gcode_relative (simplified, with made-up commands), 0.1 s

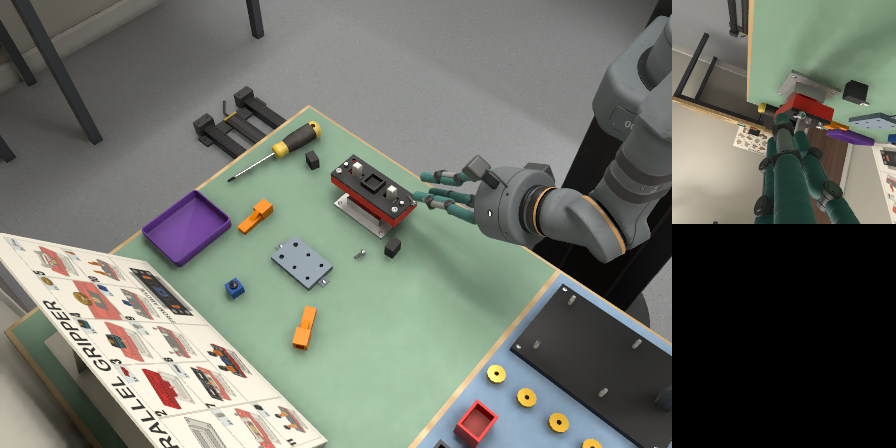R 350 -216 100, -5 -84 -55, 43 47 -77, 21. Base. Camera 840 80 809, -40 -41 -82, -69 73 -3

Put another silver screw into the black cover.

G91 G1 X1.4 Y-0.6 Z-6.3
